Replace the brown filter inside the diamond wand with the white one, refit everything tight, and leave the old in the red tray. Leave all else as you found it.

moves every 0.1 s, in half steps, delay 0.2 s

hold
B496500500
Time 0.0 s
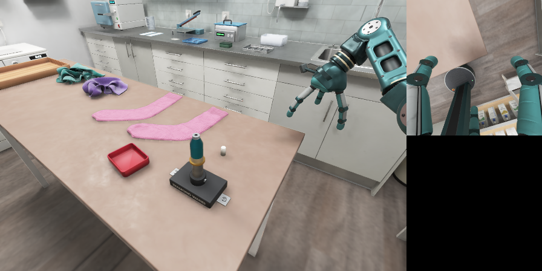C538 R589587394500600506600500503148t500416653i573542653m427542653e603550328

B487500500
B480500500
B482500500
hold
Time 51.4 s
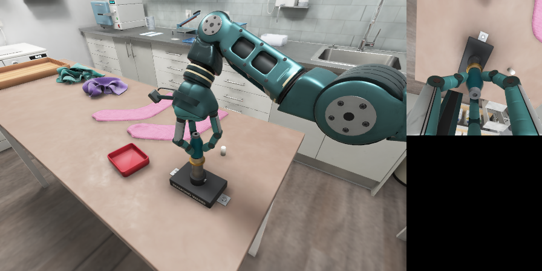C538 R493579345500600500557500582026t500478652i520511652m483510652e549532312

R496492499500468500500
hold
hold
Rt500516493i480487489m519489489
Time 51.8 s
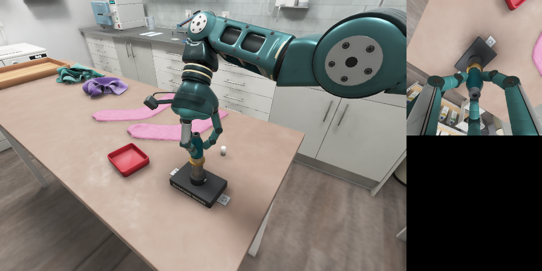C538 R493579345501600499540501592026t500478652i520511652m483510652e546519314

R496496499501504501500t500508497i490494495m509495495
R496498499t500499500i499500500m500500501
R496498499501506499500i501500500m499500500
R496498499501508499500t500498500i501501500m499501500
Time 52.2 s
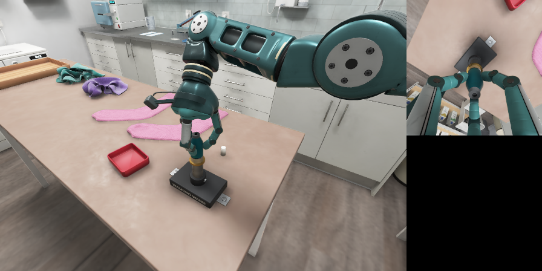C538 R493579345500600500542500591028t500477652i521512653m482510653e546521314

R496500499500512500500t500498500i502501500m499501499
R499502499500518500500t500497500i503502500m498501499
R500500500501542499500m498501499
R503500500501570499500
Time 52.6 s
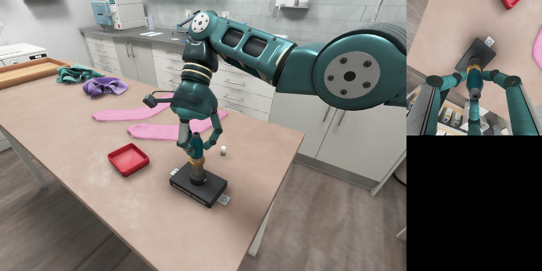C538 R492579345500600500553500585034t500474652i523513653m479512653e547526313

R503500500500592500500
R501502499500604500500t500499500m498501500
R500500497500610500500m498501500
R499500499501610501500t500499500m498501500
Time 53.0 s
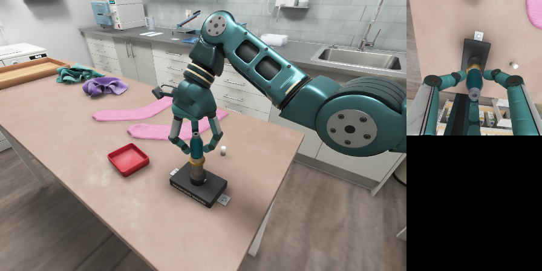C538 R492579345501600500592499540037t500473652i524514653m478513652e552543308

R499500499501610501500t500499500
R499500499500602500500
R499498499500564500500
hold
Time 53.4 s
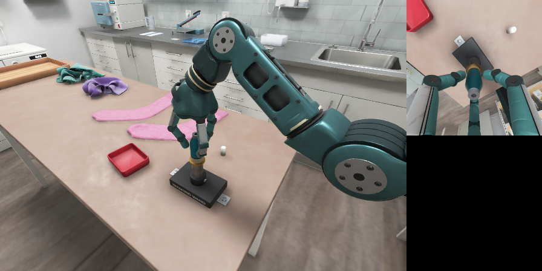C538 R492579345500600499592500461039t500472652i524514653m476514652e553552300

R500500500
hold
Rt500502500i497498499m502499500
R500500500500498500500t500505500i495497499m504498500
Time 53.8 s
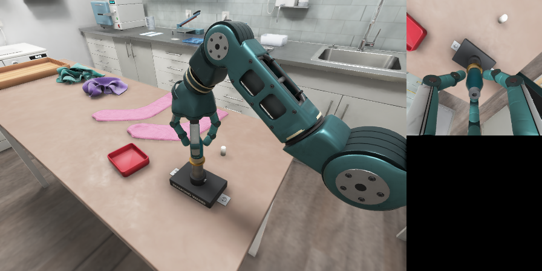C538 R492579345500600500588500452039t500472652i524514653m476514652e552553299

R500500500500496500500i495497500
R500500500500494500500t500505500i496498500m504498500
R500500500500494500500t500505500i501500500m504498500
R500500500500492500500t500499500m504498500
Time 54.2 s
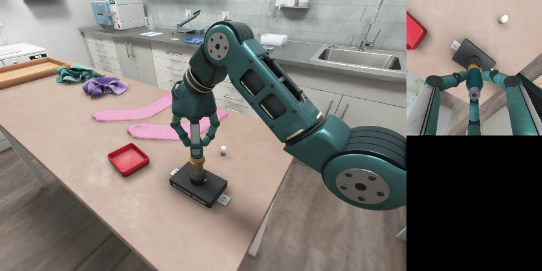C538 R492579345500600500589500455030t500477653i521512653m480512652e552553299

R501500499500486500500t500501500i499499500m500500501
R501500499500458500500t500507497i489494496m507496496
R500500500500428500500t500514495i483490493m514492493
R500498500499406499500t500512495i486492493m512493493
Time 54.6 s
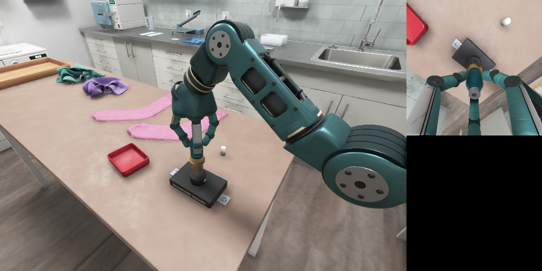C538 R492579345500600500597500477028t500478653i520512652m482510652e553552300

R500496500499394499500t500513494i485491492m513492493
R500496500499390501500t500514493i483490491m515491492
R500496500499394501500t500516493i481489490m517490491
R500494500499412501500t500517492i479488488m519489489
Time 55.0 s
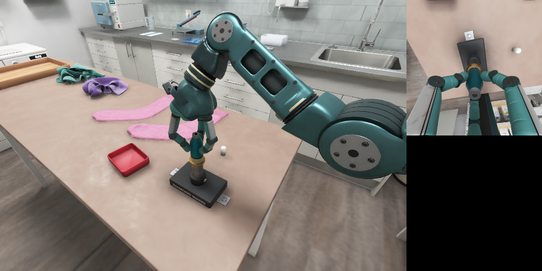C538 R492579345501600500585499553026t500479652i519511652m482510652e552543308

R499494499499432501500
R499494499500442500500
R499494499501450501500
R499494499501470501500
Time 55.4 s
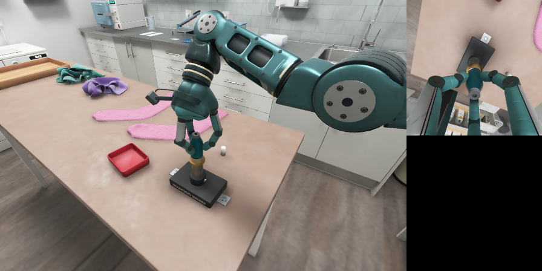C538 R492579345501600500548500588026t500479652i519511652m483510652e547527313

R499494499500490500500
hold
hold
R499496499501504501500t500512495i485491493m513492493
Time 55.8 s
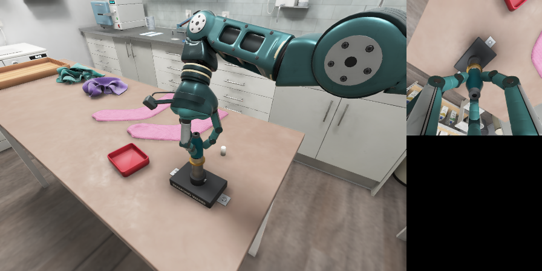C538 R492579345501600500540500592026t500479652i519511652m483510652e546519314

R499498499t500504498i495497498m504498498
R499498499500506500500t500499500i501500500m499500500
R499500499500508500500t500499500i501501500
R499500499500510500500t500498500i501501500m499501500
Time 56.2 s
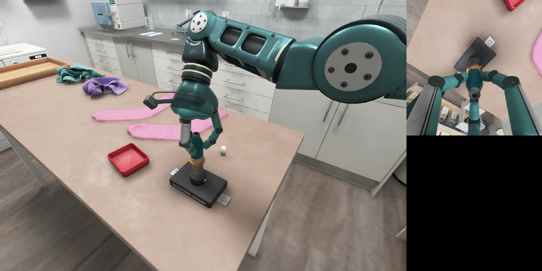C538 R492579345500600500543500590029t500477652i520512652m481511652e546521314

R501502499500518500500t500498500i502501500m499501500
R500502500500544500500t500495500i504502500m497502500
R501502499500570500500m496502500
R501500499500590500500
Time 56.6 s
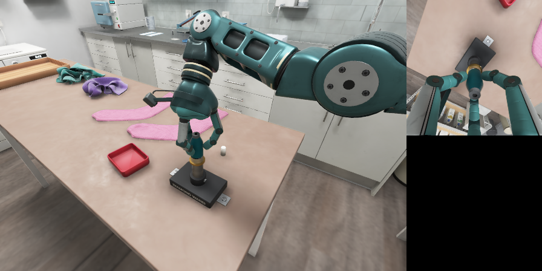C538 R492579345500600500564500577035t500474652i523513652m478513652e548530312

R501500499500604500500
R500500500500610500500
R499500499500612500500
R500500497501610499500
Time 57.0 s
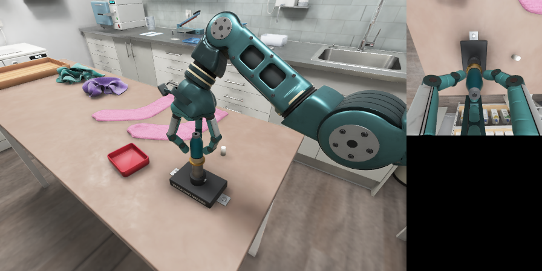C538 R492579345500600500598500520040t500472652i525514653m475514652e553547306

R500500497501602499500
R499500499501564501500
hold
hold
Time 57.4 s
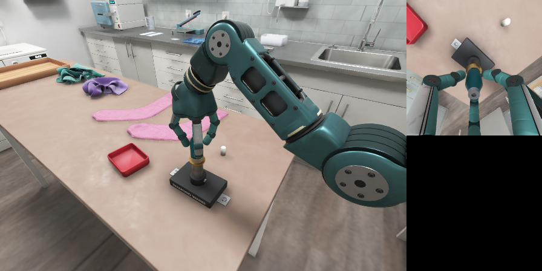C538 R492579345500600500588500453040t500472652i525514653m475514652e552553299

R500500500
Rt500503500i497499500m502499500
R500500500499498499500t500505500i496497500m504498500
R500500500499496499500
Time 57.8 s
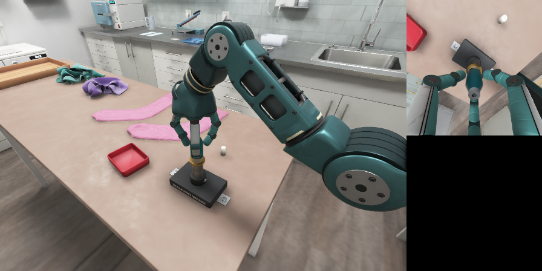C538 R492579345500600500588500452038t500473652i524514653m476514652e552553299

R500500500500494500500t500505500i495497500m504498500
R500498500500494500500t500505500i495497500m504498500
R500498500500492500500t500501500i499500500m504498500
R501500499500486500500t500499499m504498500
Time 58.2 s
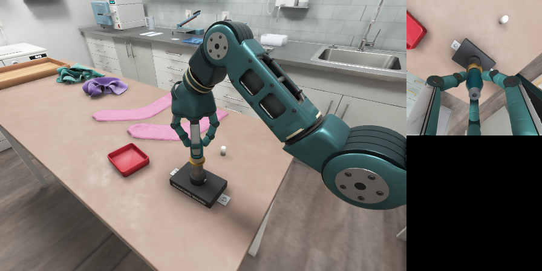C538 R492579345501600500589499455030t500477653i521512653m480512652e552552299

R501500499500458500500t500505498i494496497m504498498
R500498500500428500500t500512495i485491493m511494494
R500498500499406501500t500516494i482489491m514492492
R500498500499394501500t500515494i482489491m515492492
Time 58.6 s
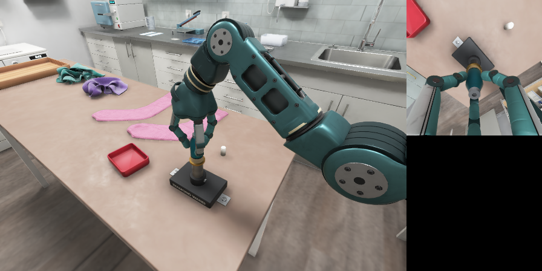C538 R492579345501600500599499485027t500478652i520511653m482510652e553551302

R500496500499390501500t500516493i480488489m516491491
R500494500499394501500t500518492i478487488m518489489
R499494499499414501500i477486487m519489489
R499494499500432500500i478486487
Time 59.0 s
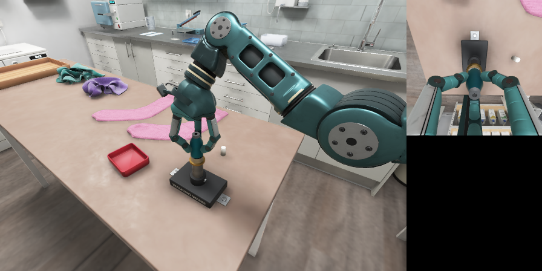C538 R492579345500600500575500567025t500479652i519511652m483510652e551539310

R499494499500442500500i478486487
R499494499500450500500
R499494499500468500500
hold
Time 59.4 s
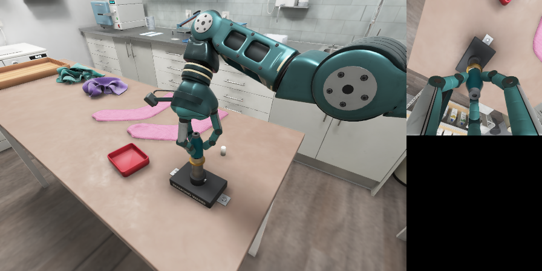C538 R492579345501600500545500589025t500479652i519511652m483510652e546523314

hold
hold
R499496499501504501500t500514494i483489491m515491492
R499498499501506501500t500505499i494496498m505497498
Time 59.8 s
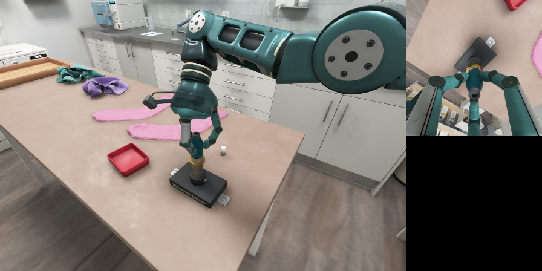C538 R492579345501600500540500592025t500479652i519511652m482510652e545519314

R500500497500506500500t500499500i501500500m499500500
R499500499500506500500t500499500i501501500
R499500499500510500500t500498499i501501499m499501499
R499502499500520500500t500498499i502501499m499501499
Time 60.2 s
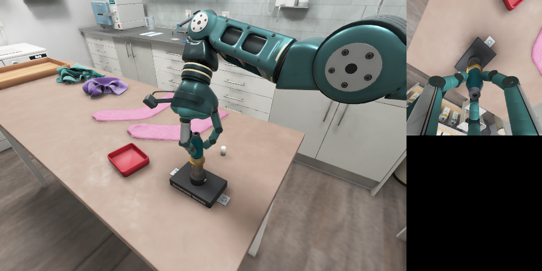C538 R492579345500600500544500590029t500477653i521512653m480511653e546522314

R500502500500544500500t500495500i504503500m496502500
R503502500501570499500i504502500m496503500
R501500499501590499500m496502500
R501500499500604500500t500498500m498501500
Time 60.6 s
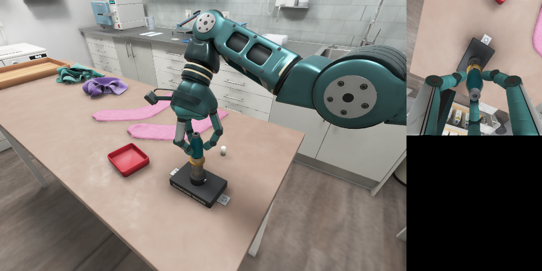C538 R492579345501600500570499572037t500473652i524514653m477513652e549535311

R501500499500610500500
R500500497500610500500
R499500499501610501500
R499500499501604501500
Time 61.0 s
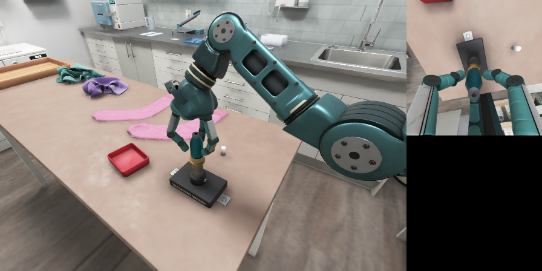C538 R492579345501600500600499499040t500472652i525514653m475514652e553549304

R499500499500564500500
hold
R500500500501502499500
hold
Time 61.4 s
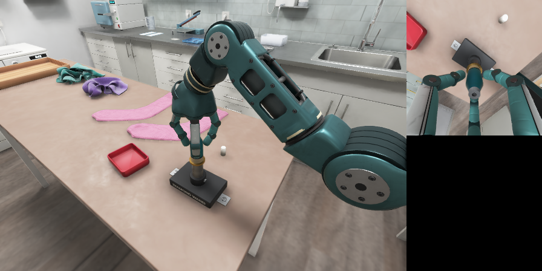C538 R492579345500600500588500452040t500472652i525514653m475514652e552552299

R500500500500500500500
hold
Rt500503500i498499500m502499500
R500500500500498500500t500505500i496497500m504498500
R500500500500494500500t500505500
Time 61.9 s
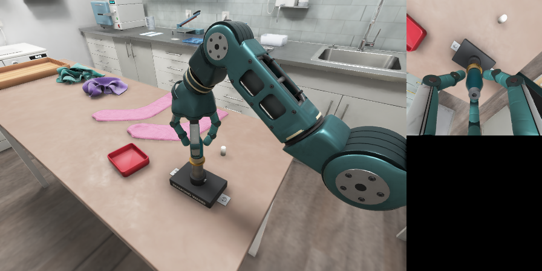C538 R492579345500600500588500452040t500472652i525514652m475514652e552553299

R500500500500494500500t500505500i496497500m504498500
R501500501500494500500t500505500i495497500m504498500
R500500500500492500500t500502500i499500500m504498500
R501500499500486500500t500500499m504498500
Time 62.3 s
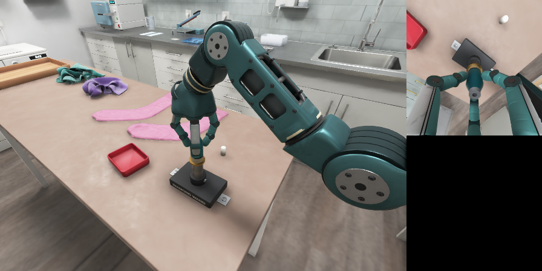C538 R492579345500600500589500455031t500477653i521512653m479512652e552552299

R501500499499458499500t500502499i497498499m501500500
R500498500499428499500t500509496i489493495m507496496
R500498500499406501500t500514495i483490492m512493493
R500498500499394501500t500516494i481489491m515491492
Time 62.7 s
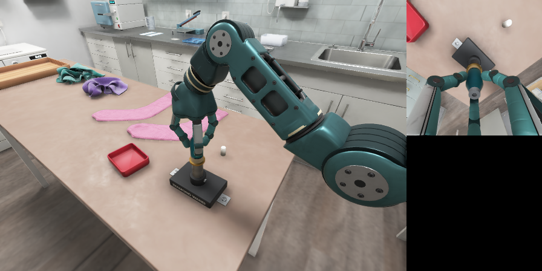C538 R492579345501600500599499485028t500477653i520512653m482511652e553550302

R500496500499392501500t500516493i480488489m516490491
R500494500499394501500t500518492i478487488m518489490
R500494500499412501500t500518491i478486487m519489489
R499494499499432501500
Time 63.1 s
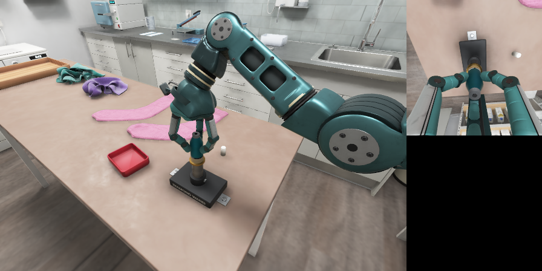C538 R492579345501600500580499560025t500479652i519511653m482510652e551538310

R499494499501442501500
R499494499501448501500
R499494499500470500500
R499494499500490500500
